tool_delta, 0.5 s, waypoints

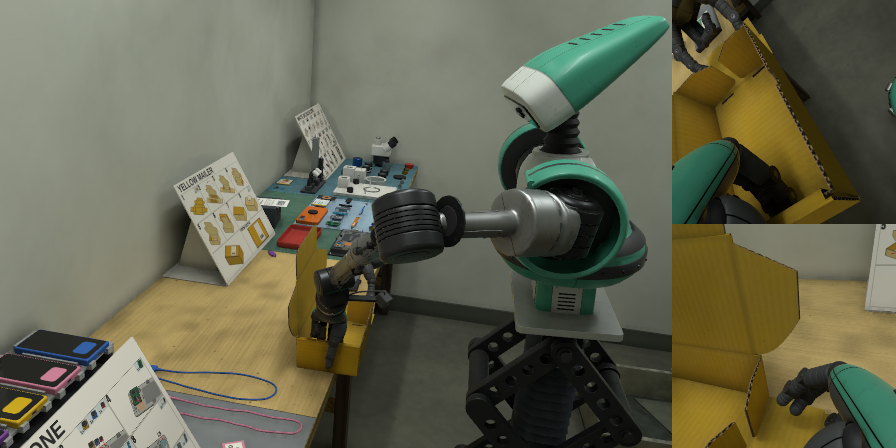R 77 693 1406, -11 75 -65, -99 -1 16, 70, tips 15 4 125, 24 89 125, 7 89 125, -10 40 66, -22 39 59. L 30 715 1161, -10 97 -20, -10 -21 -97, 5, tips 13 -30 124, 22 -49 124, 6 -51 123, -10 -44 56, -22 -42 51. Base. Camera 1540, 2 33 94, 100 -6 0

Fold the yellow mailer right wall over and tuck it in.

R469475474490486466499t500500500i500500500m499501500r500500500l500500501 L500501500500500500507t500504500i500497500m500497500r500500501l500500500
